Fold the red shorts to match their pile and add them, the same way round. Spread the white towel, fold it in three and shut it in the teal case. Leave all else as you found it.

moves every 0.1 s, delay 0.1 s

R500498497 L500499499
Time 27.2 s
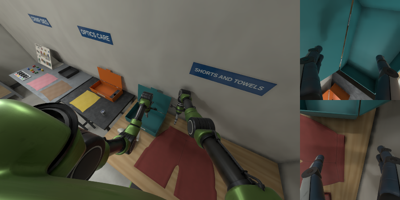C551 R561703365500600500535500594126t500425646i512574647m488574647e561619299 L499702383517588545469548418126t500575645i512426647m488426647e464654292 E521551

E491501
E468505
E435511
E402516
E377520
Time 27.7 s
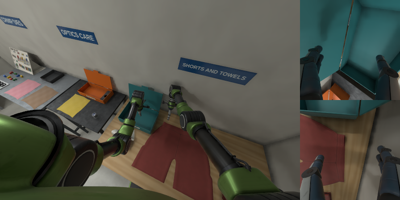C553 R538702373500600500519500598126t500425646i512574647m488574647e549618309 L474702381509588547483548414126t500575645i512426647m488426647e455653286 E511552

E365522
R501499498 E368522
E384519
E413514
E449508
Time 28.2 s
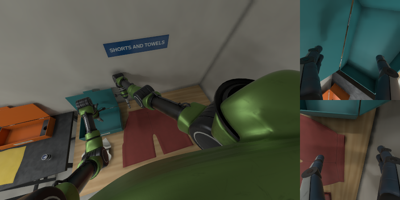C559 R440700367500600500453500588126t500425646i512574647m488574647e489616324 L385700333478588542541548422126t500575645i512426647m488426647e431651246 E472559

hold
hold
hold
hold
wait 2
B500499500
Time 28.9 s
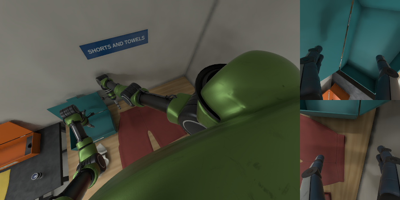C560 R424700359500600500443500582126t500425646i512574647m488574647e478615322 L373699318473588539550548428126t500575645i512426647m488426647e429651238 E465560

B497494498
B493484494
B489473490
B484462487
B480454484
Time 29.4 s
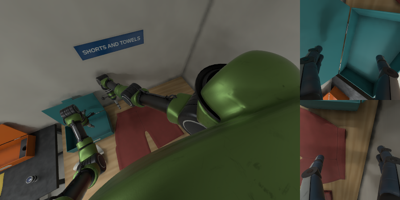C560 R425700360501600500443500582126t500425646i512574647m488574647e479616323 L375700319473588539551548428126t500575645i512426647m488426647e430651238 E465560

B478448482
B476443480
B474441479
B474441479
B475443480
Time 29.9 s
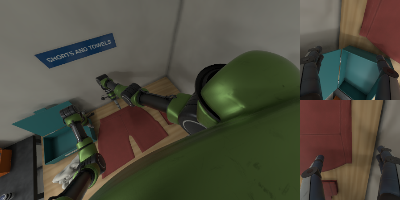C561 R424700359500600500443500582126t500425646i512574647m488574647e474615321 L373699318473588539550548428126t500575645i512426647m488426647e426651236 E465560

B477446481
B479451483
B483458485
B487468488
B491478492
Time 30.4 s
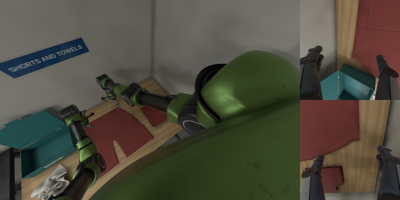C561 R423699359500600500443500582126t500425646i512574647m488574647e473615321 L372699318472588539550548428126t500575645i512426647m488426647e425651237 E465560

B495489496
hold
hold
hold
hold
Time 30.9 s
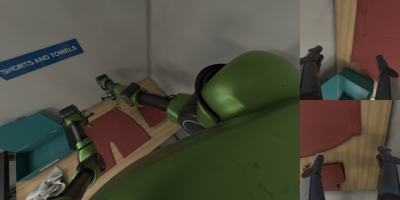C560 R424700359500600500443500582126t500425646i512574647m488574647e478615323 L373700318473588539550548428126t500575645i512426647m488426647e430651238 E465560

hold
hold
hold
hold
hold
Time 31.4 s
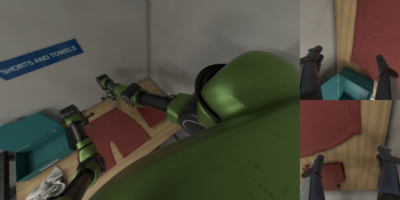C560 R423700359500600500443500582126t500425646i512574647m488574647e477615322 L373699318473588539550548428126t500575645i512426647m488426647e429651238 E465560

B500500501
B501502508
B503504520
B506506533
B508509544
